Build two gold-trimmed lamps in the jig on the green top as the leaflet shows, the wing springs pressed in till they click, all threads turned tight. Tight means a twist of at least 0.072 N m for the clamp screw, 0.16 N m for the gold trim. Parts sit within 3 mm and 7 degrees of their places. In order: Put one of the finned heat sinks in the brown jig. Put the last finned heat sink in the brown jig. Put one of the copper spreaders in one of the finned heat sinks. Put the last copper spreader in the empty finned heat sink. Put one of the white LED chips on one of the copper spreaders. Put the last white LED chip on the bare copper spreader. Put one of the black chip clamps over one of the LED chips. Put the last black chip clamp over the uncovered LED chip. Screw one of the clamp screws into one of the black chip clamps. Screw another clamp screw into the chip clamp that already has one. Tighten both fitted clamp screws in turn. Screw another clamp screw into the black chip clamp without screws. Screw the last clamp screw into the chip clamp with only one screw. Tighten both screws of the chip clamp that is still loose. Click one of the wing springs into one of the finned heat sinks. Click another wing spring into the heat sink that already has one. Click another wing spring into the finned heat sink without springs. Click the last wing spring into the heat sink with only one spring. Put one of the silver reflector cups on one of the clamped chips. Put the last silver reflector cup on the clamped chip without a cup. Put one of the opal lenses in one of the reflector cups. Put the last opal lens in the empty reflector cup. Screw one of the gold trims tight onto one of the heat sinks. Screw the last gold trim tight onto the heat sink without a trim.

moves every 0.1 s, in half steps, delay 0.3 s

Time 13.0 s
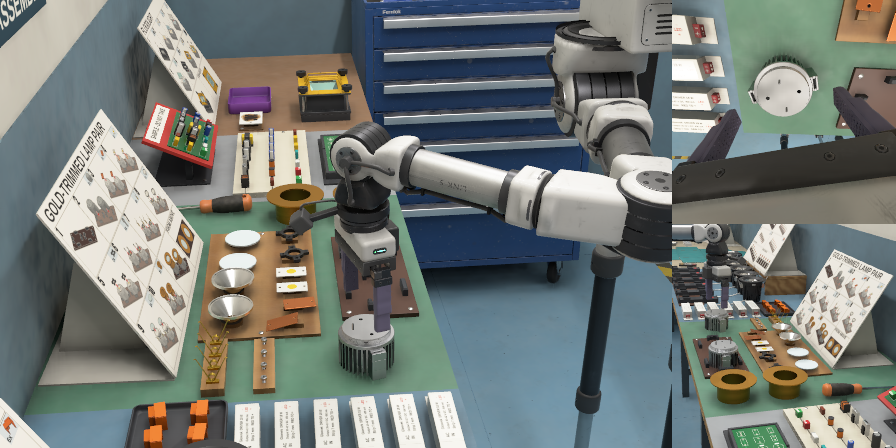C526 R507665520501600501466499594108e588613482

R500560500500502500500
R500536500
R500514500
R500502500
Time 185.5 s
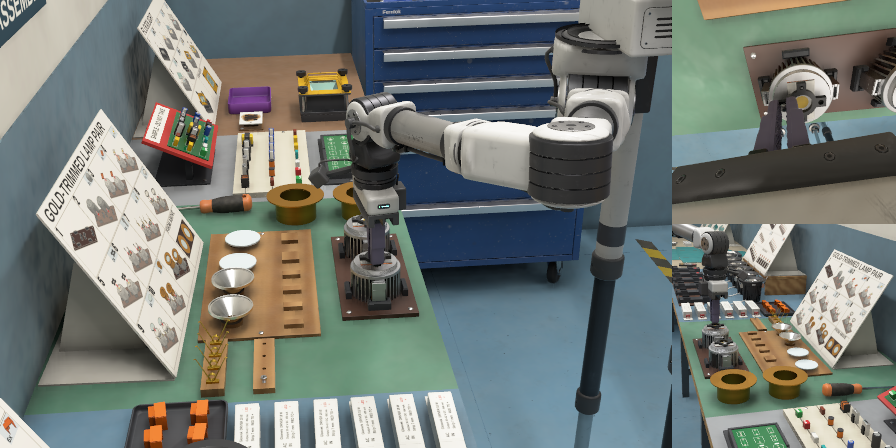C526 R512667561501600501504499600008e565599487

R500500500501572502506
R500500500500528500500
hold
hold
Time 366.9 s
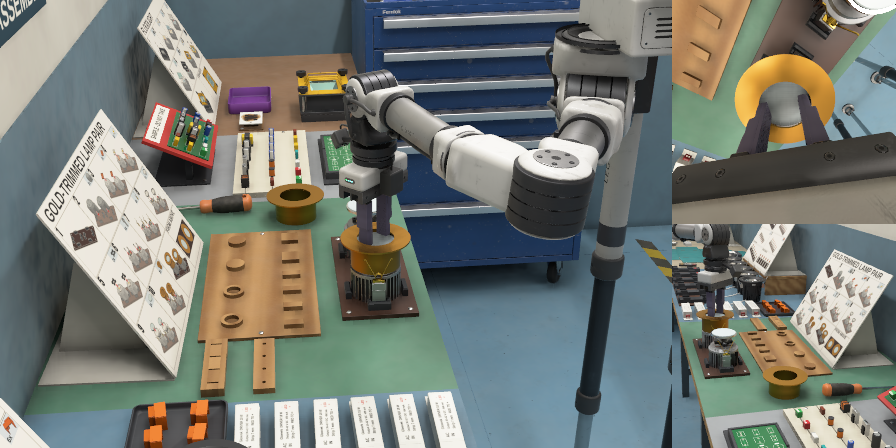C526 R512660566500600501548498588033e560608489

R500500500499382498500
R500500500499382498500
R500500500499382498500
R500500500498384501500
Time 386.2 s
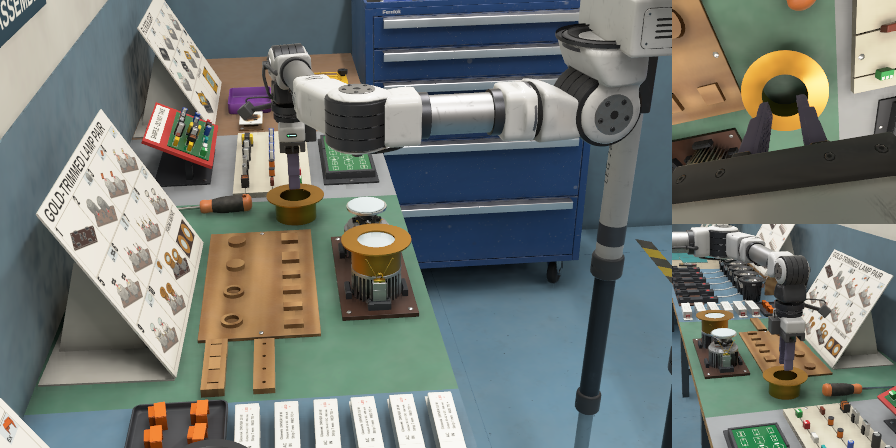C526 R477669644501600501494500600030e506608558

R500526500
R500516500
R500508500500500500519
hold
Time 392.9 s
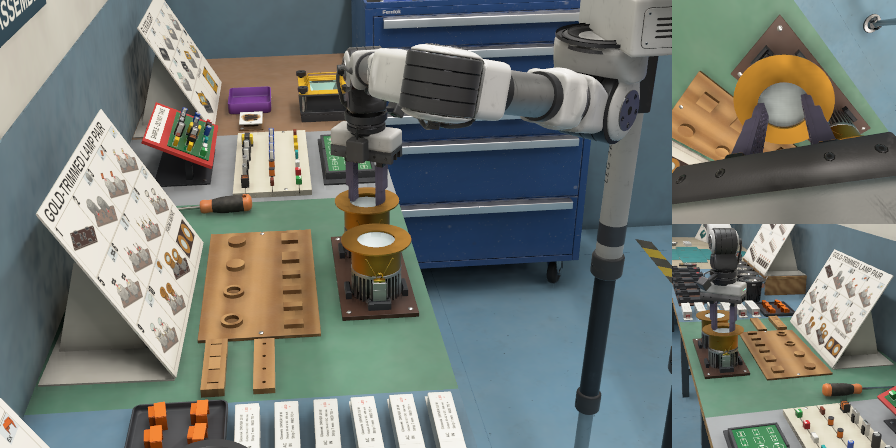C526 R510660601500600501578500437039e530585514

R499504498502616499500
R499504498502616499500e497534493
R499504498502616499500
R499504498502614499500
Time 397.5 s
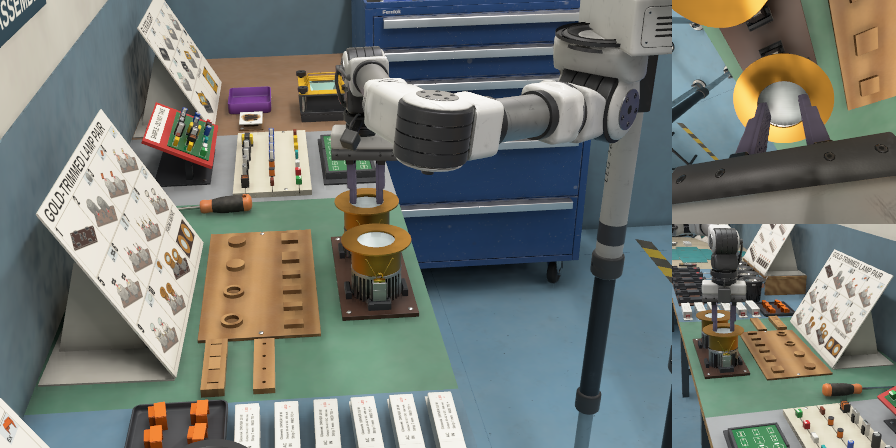C526 R510660601501600501401501487033e529596512

R500500500500384500500
R500498500500382500500
R500498500499382498500
R500500500499382498500e502478505
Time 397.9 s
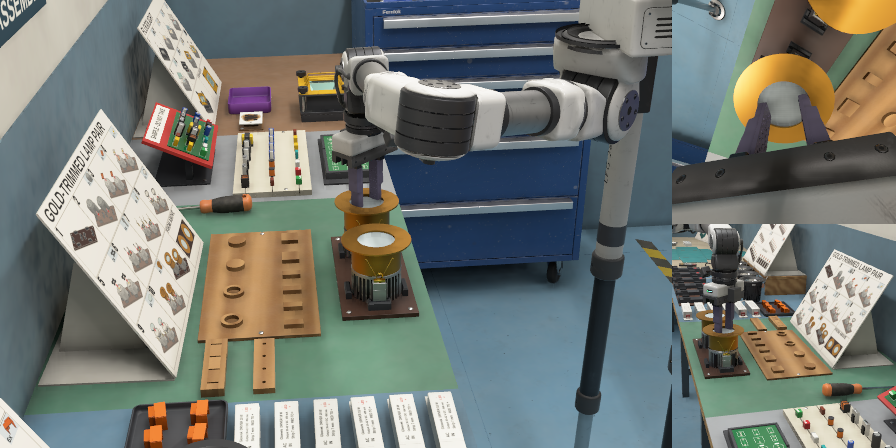C526 R510660601501600501454501411033e529592513

R500500500500392500514
R500500500498432501500
hold
hold
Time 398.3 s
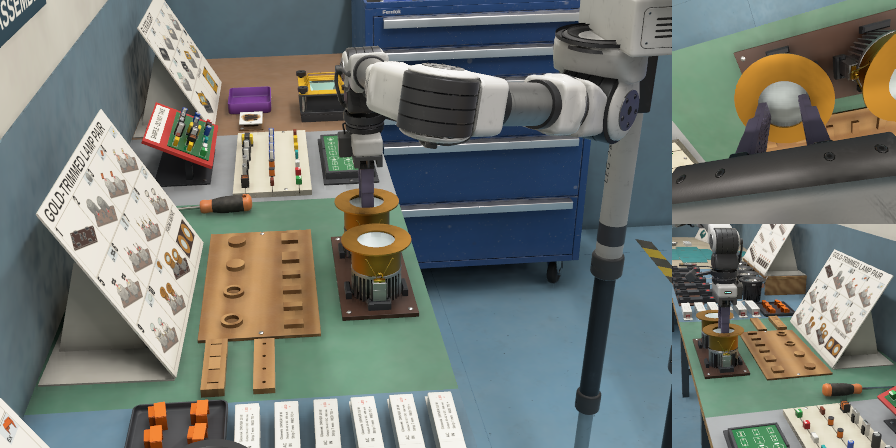C526 R510660601501600501525501403033e530587513

R500500500500508500500
R500500500502548499500
R500500500502592499500
R500500500500614500500e495530493
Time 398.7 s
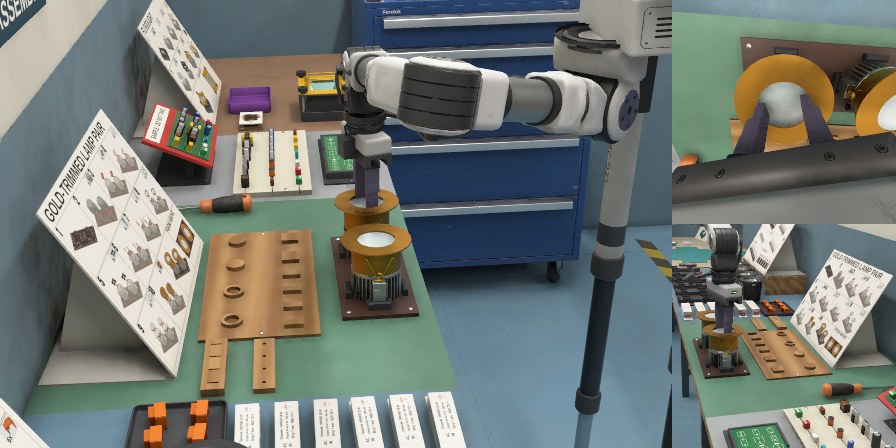C526 R510660601500600501530501405039e530586514

R500500500501618502500
R500500500503618501500
R500500500502618499500
R498500501502618499500
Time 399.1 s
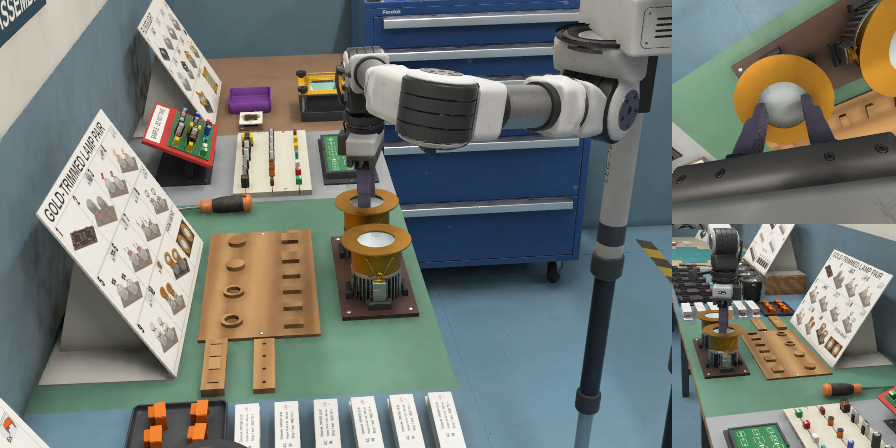C526 R510660601500600501451501413039e529591513

R498500501503618501500
R500500500503618501500
R501500502503618501500
R501500502503618501500e499524498
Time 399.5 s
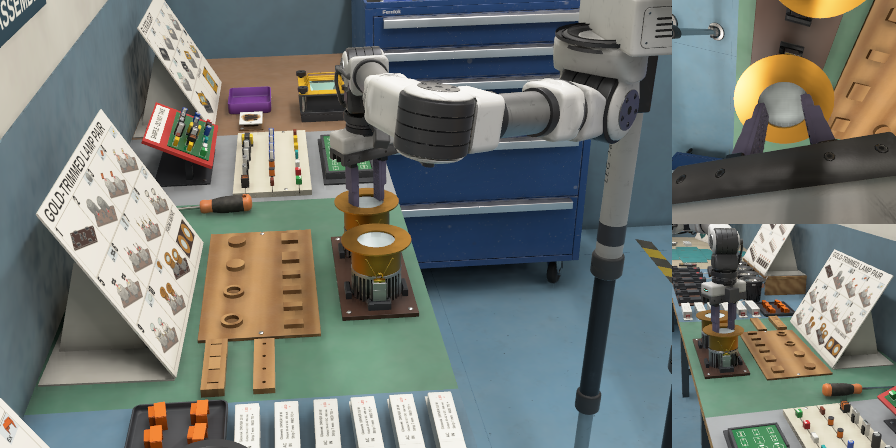C526 R510660601501600501402501481039e529595512

R501500502503618501500
R500500500502616499500
R500500500502616499500
R500500500502618499500
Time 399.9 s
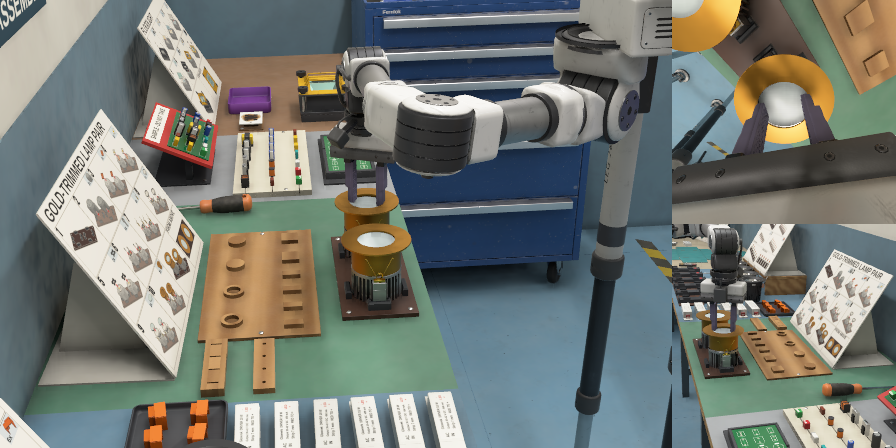C526 R510660601500600500415500553039e528599512

R501500502502618499500
R501500502502618499500
R500500500502618499500
R500500500502618499500
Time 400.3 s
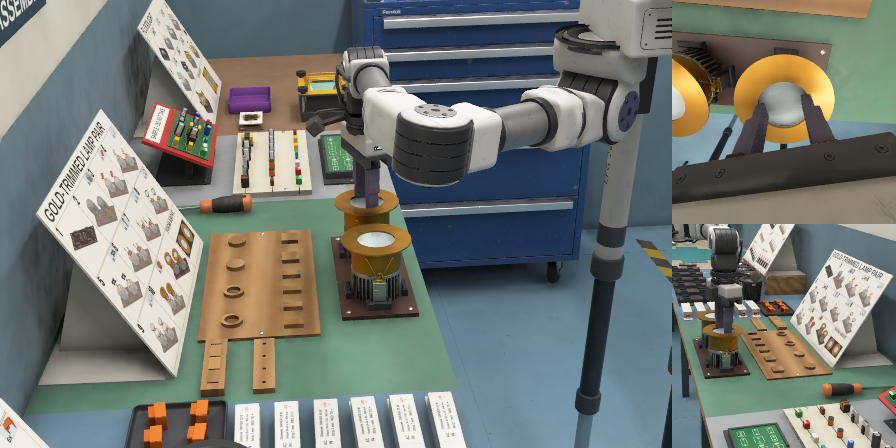C526 R510660601500600500485500599039e528602512

R500500500502618499500e499524498
R500500500502618499500
R500500500500610500494
R500500500500570500500
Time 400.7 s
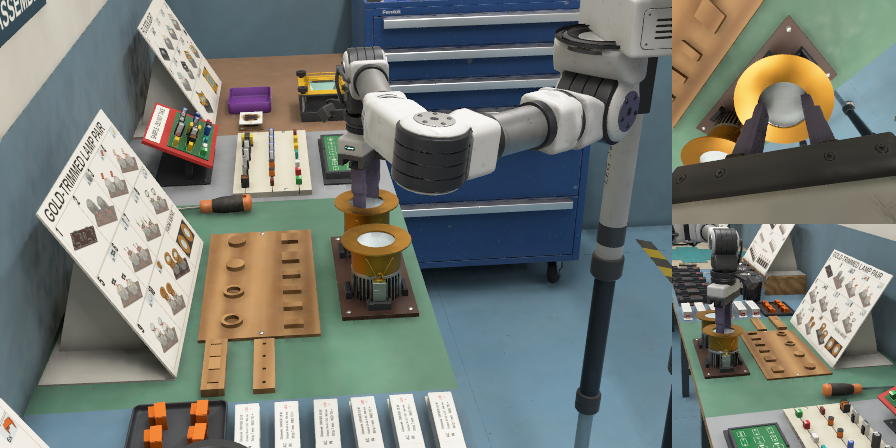C526 R510660601501600501573499568039e528605512

hold
hold
R500500500500500500500
hold
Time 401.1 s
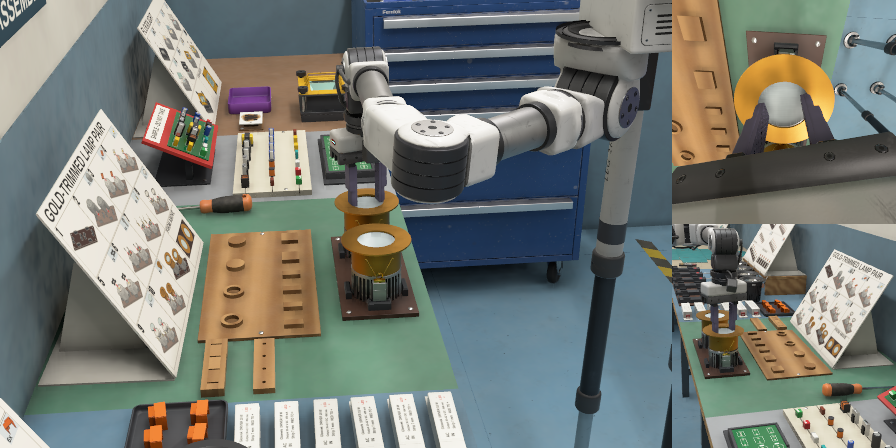C526 R510660601501600501594499533033e527607512

hold
R500500500500452500500
R500500500500404500500
R502500499500384500500
R502500499499382498500
R500500500499382498500
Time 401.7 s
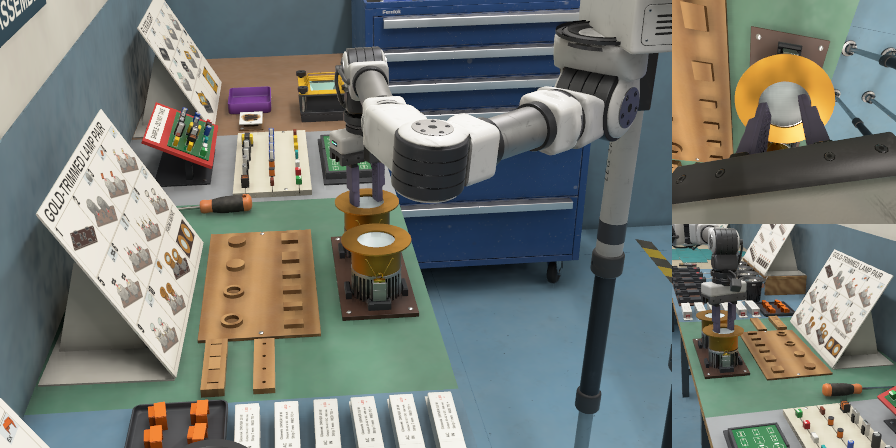C526 R510660601500600501571499570033e528606512

R501500502500382500500
R501500502500382500500
R500500500499382498500
R500500500499382498500e501496497
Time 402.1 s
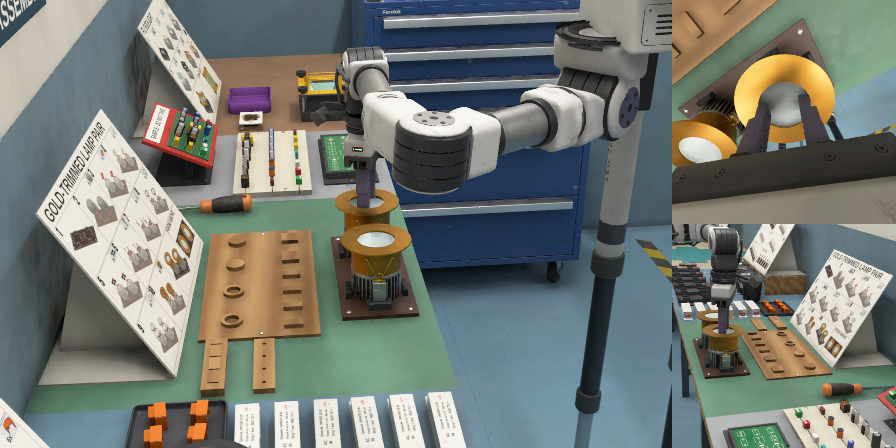C526 R510660602500600501504499600033e528603512

R500500500500382500500
R500500500500382500500
R500500500499382498500
R502500499499382498500
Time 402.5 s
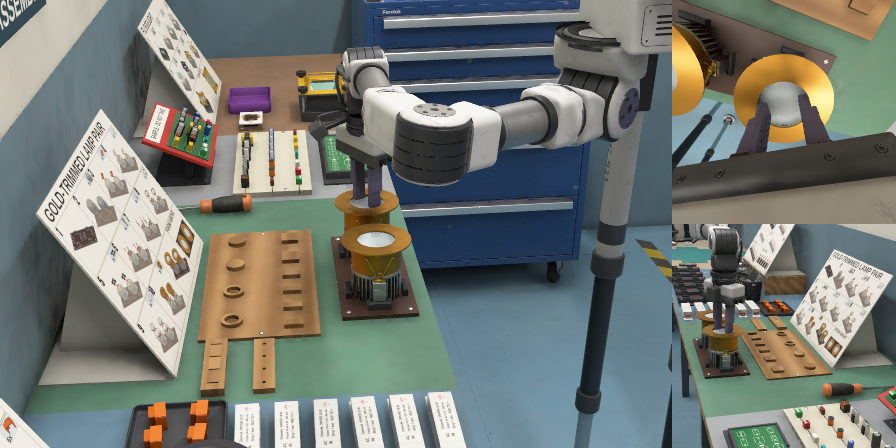C526 R510660602501600501427500568033e528601512

R500500500500382500500
R500500500500382500500
R500502500500382500500
R500502500499382498500
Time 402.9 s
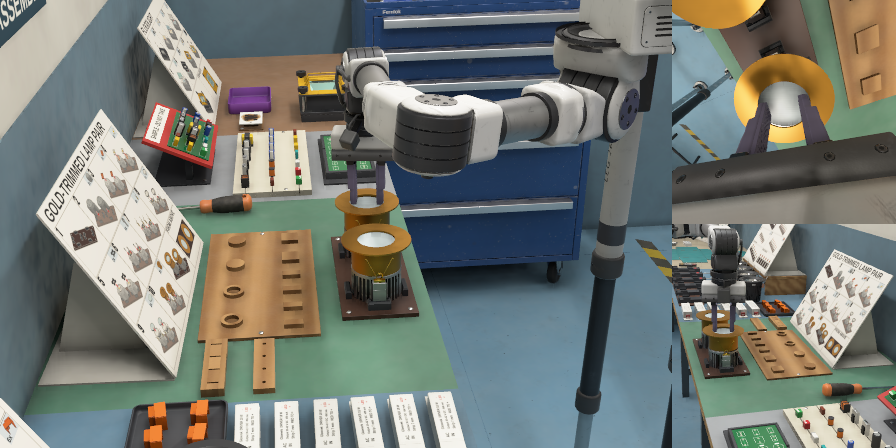C526 R510660602501600501402501478033e528597512

R502500499499382498500
R500498500500382500500
R500500500500382500500
R500500500499382498500e503482503
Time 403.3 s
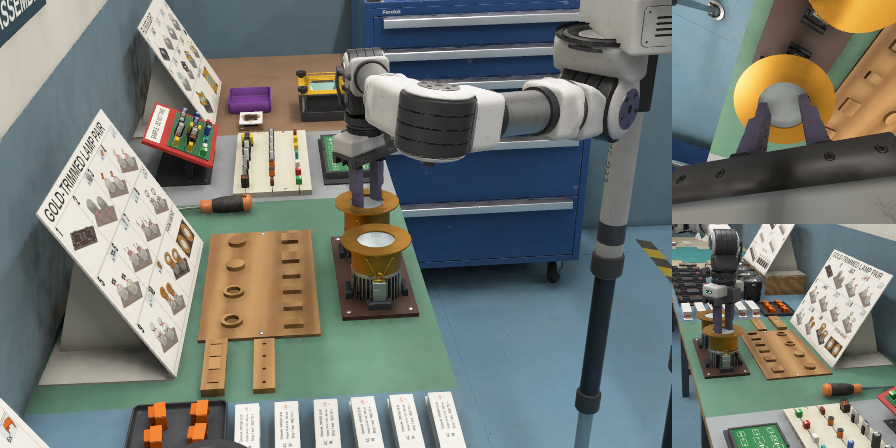C526 R510661602501600501444501417033e529593513

R500500500499390498515
R500500500500432500500
R502500499500476500500
hold
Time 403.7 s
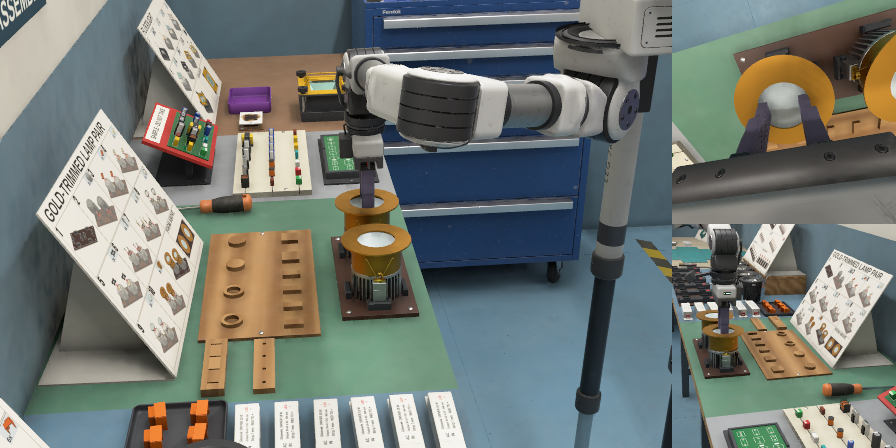C526 R510660602501600501524501403033e530588513

R500500500500508500500
R500500500500548500500
R500500500500592500500
R500500500501614502500
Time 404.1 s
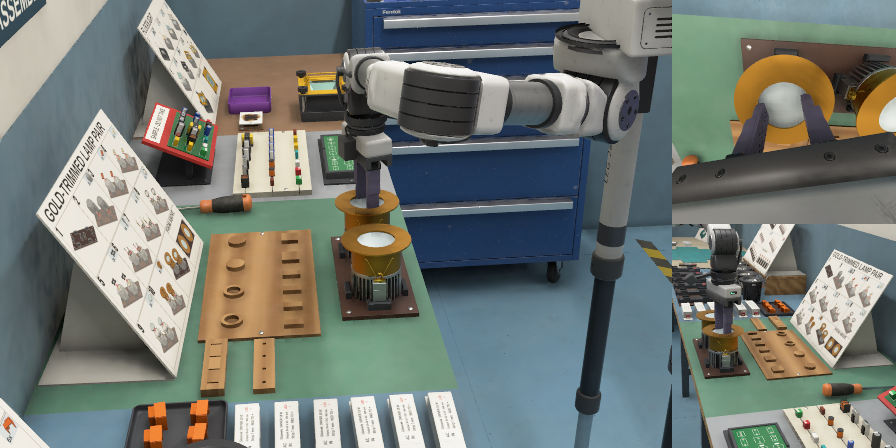C526 R510660601501600501533501406039e530588513

R500500500501618502500e496530495
R500500500501618502500
R498500501503618501500
R499500503503618501500
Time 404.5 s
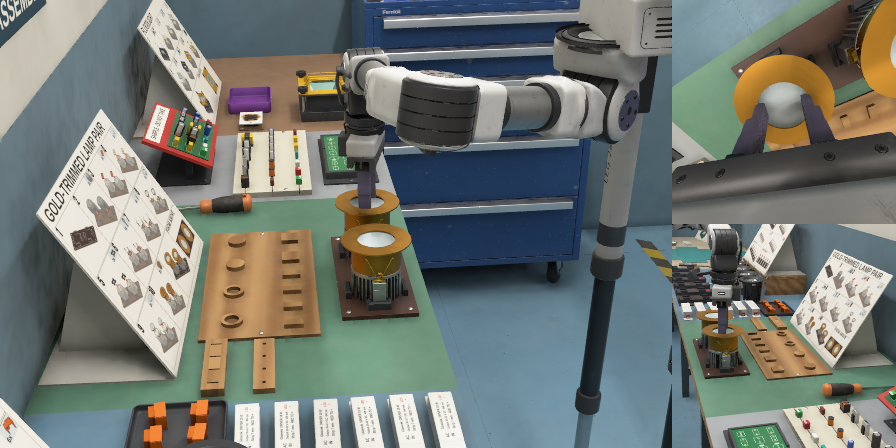C526 R510660601501600501460501408039e529592513

R501500502503618501500
R501500502503618501500
R501500502503616501500
R501500502503616501500
